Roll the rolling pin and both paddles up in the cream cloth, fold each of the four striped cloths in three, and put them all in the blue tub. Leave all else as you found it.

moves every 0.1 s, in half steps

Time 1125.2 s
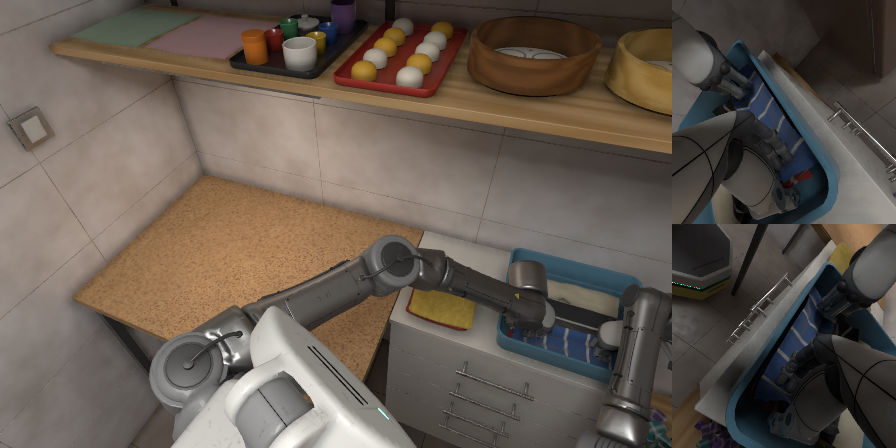C545 R658741371542591500419538546034t515526634i525576635m507576635r489543571e602702300 L605741395477590536412465531033t515474634i526425636m507425636r489457571e514653376

R503494498496502493500 L491496500504498507500
R501496497 L493496499502498503500e506522490
Le503518494
L493498499
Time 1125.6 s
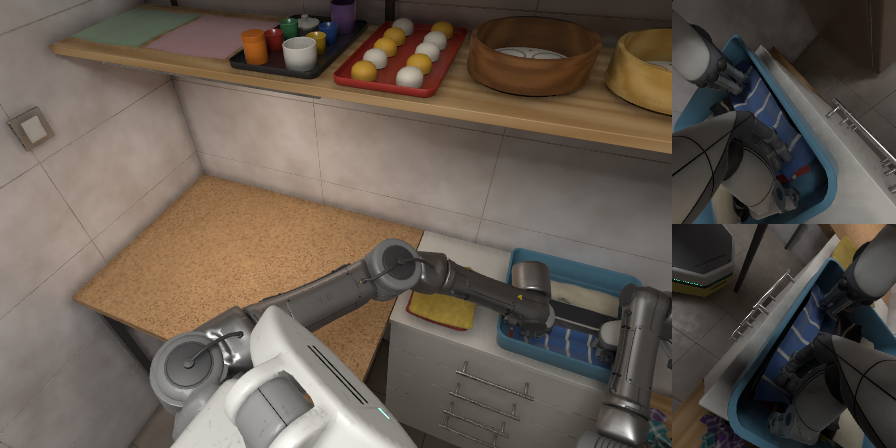C545 R659741370544590498421540546034t515526634i525576635m507576635r489543571e602701300 L604741396474589537412462529033t515474634i526425636m507425636r489457571e515654375

hold
hold
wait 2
R496490500 L495492498
R497478499e498478508 L495478498e506492490
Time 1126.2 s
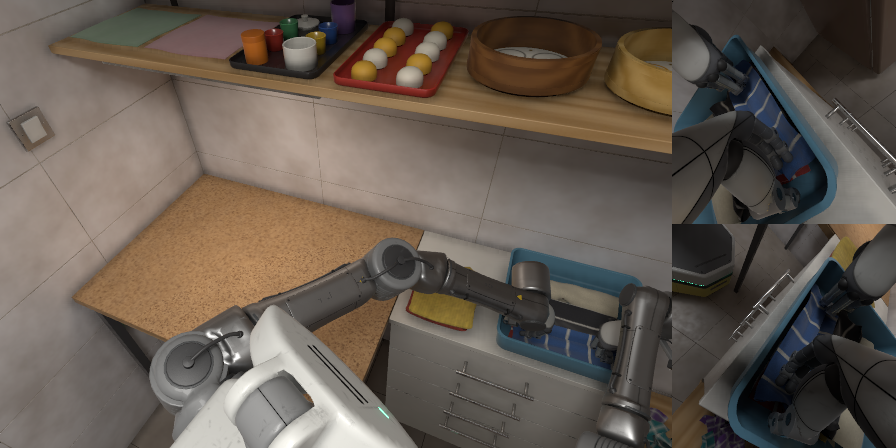C545 R659741370544590498421540546034t515526634i525576635m507576635r489543571e602701300 L604741395474589537412462529033t515474634i526425636m507425636r489457571e514654375

R497462499e499460507 L496460498e507476489
R496448498e501448506 L495446496e506464490
R495442498e501448506 L494444497500500500500e503460494
R497448499e501450506 L495448498e503464494
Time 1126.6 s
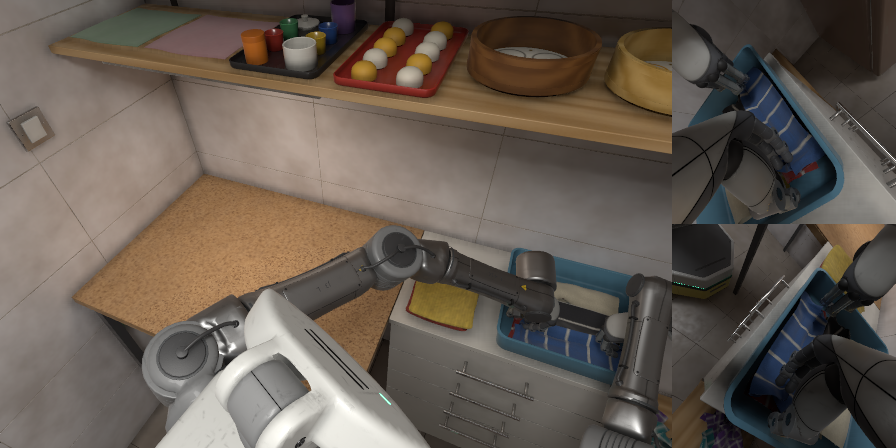C545 R659731370544590498421540546034t515526634i525576635m507576635r489543571e602693300 L604731395474589538412462529033t515474634i526425636m507425636r489457571e514645375

R496456500e501454506 L495458498e504470491
R497460499e500454504 L495460498e504472491
R497458499e500452504 L496458498e506470490
R497456499e500452504 L496456498e506470490
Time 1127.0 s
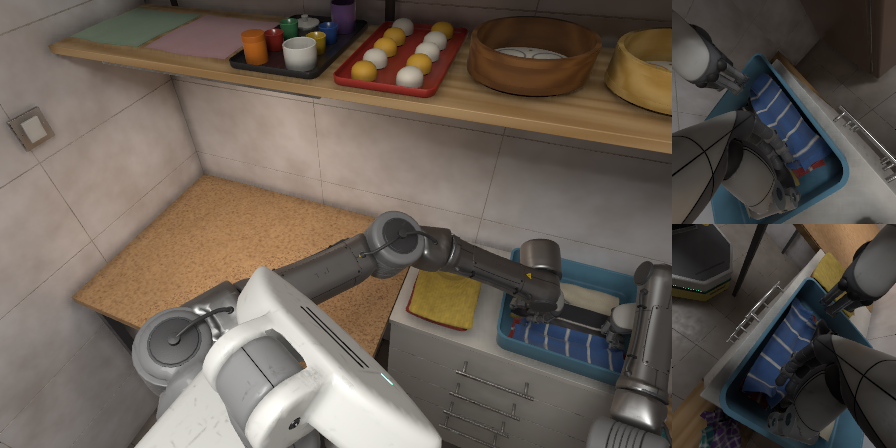C545 R659723370544590498421540546034t515526634i525576635m507576635r489543571e602685300 L604723396474589537412462529033t515474634i526425636m507425636r489457571e514636375

R496464498e498456505 L494464497e506476487
R496480498e498468505 L494480497e506490487
hold
hold
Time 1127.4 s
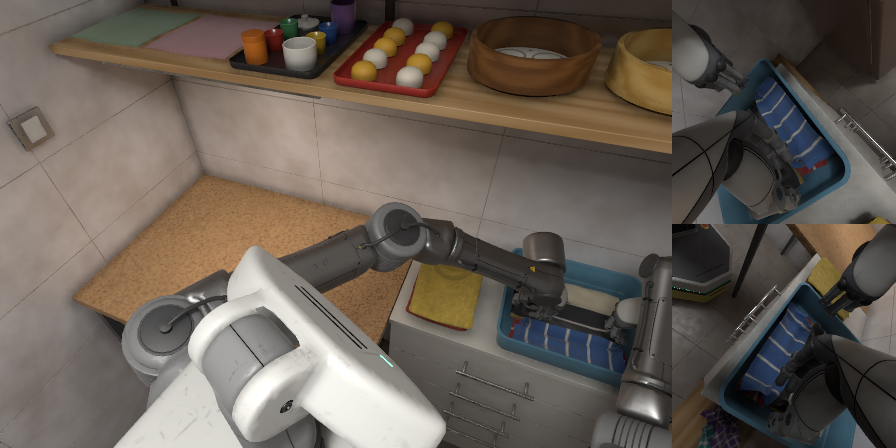C545 R659719370544590498421540546034t515526634i525576635m507576635r489543571e602679300 L604719395474589537412462529033t515474634i526425636m507425636r489457571e515632374

hold
hold
hold
B496504500
